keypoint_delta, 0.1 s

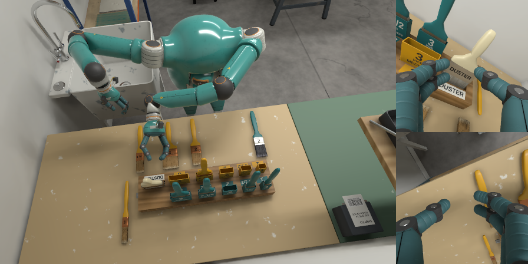R -404 830 575, 0 100 -1, 98 0 -22, 34, tips 0 -26 145, 12 25 146, -12 25 146. L -212 837 341, 8 31 -95, -85 -48 -23, 35, tips 0 27 145, 12 -26 146, -12 -25 146. Base. Camera 1010, -4 88 47, 100 5 0

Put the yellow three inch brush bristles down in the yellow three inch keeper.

R500500500t500501500i500500500m500499500 L513488509508524503483555528t500500500i500500500m500501500 B500500500
